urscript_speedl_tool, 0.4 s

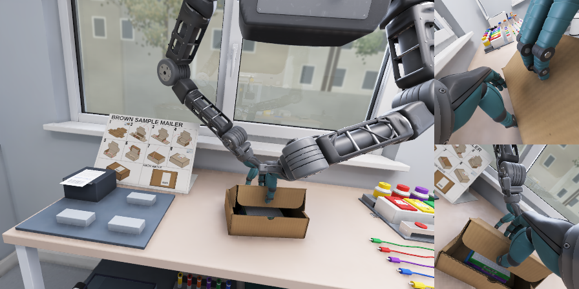R 174 283 535, -1 97 25, -4 -25 97, 50, tips 15 12 124, 21 77 125, 4 77 125, -12 78 122. L 189 348 644, 3 98 -18, -99 1 -11, 76, tips 14 -1 125, 21 -92 125, 4 -92 125, -12 -93 122. Base. Camera 1230, 2 27 96, 100 -9 0

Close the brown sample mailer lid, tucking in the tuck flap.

speedl(in_tool([0.000, -0.041, 0.037, -0.34, 0.00, 0.00]), a=5) # right
rq_move(166) # right
set_thumb([0.001, 0.008, -0.002]) # right
set_index([0.000, -0.012, -0.003]) # right
set_middle([0.000, -0.010, -0.003]) # right
set_ring([0.000, -0.015, 0.000]) # right
speedl(in_tool([0.001, 0.001, 0.000, 0.00, 0.00, 0.00]), a=5) # left
rq_move(52) # left
set_thumb([0.003, -0.001, 0.000]) # left
set_index([0.000, 0.000, 0.000]) # left
set_middle([0.000, 0.000, 0.000]) # left
set_ring([0.000, 0.000, 0.000]) # left
set_base([0.000, 0.000, 0.000])
